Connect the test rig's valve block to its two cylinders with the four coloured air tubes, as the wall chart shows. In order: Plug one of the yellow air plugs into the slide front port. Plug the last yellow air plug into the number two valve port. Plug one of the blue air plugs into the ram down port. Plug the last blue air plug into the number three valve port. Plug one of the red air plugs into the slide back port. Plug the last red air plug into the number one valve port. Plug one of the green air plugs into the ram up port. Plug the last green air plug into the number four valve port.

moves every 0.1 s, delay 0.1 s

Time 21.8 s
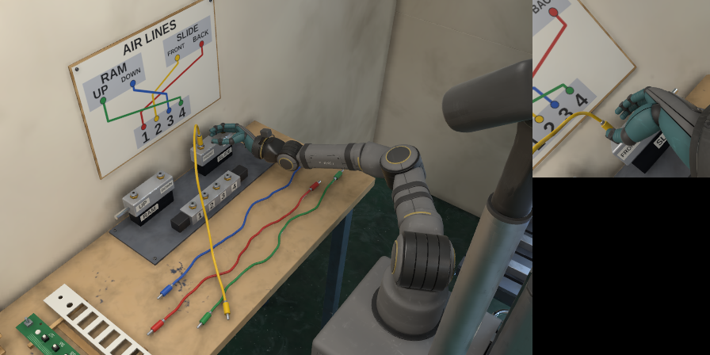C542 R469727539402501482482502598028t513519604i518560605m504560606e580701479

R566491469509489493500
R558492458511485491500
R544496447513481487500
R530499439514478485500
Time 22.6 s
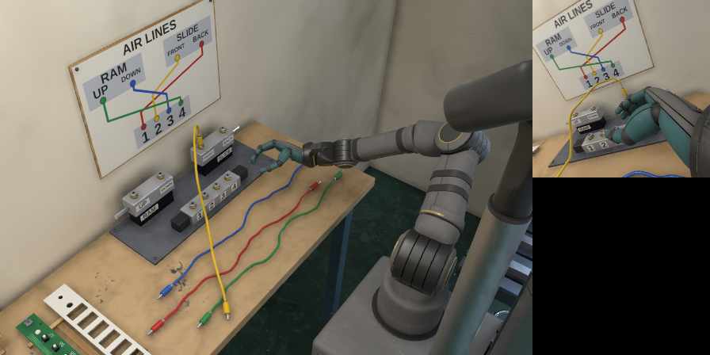C542 R494726502423539450442487580028t513519604i518560605m504560606e597670465

R499506423516472479500
R498507424516472480500
R494509426518472482500
R489511430520473484500
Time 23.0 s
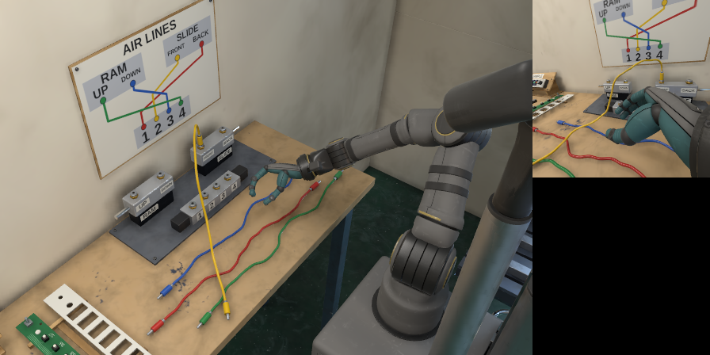C542 R495729477452564440418490556028t513519604i518560605m504560606e589655456

R481514434522473487500
R476516439523474490500
R473518442524475493500
R471519443525475494500
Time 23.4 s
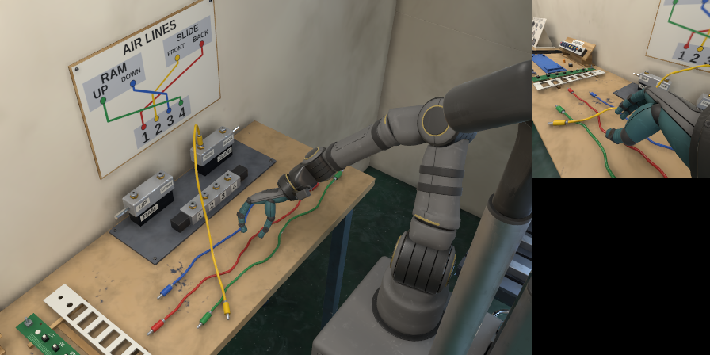C542 R488735456479584449404491526028t513519604i518560605m504560606e579650451

R471520443526475494500
R471519444525475495500
R473518448524477495500
R476516455521480496500
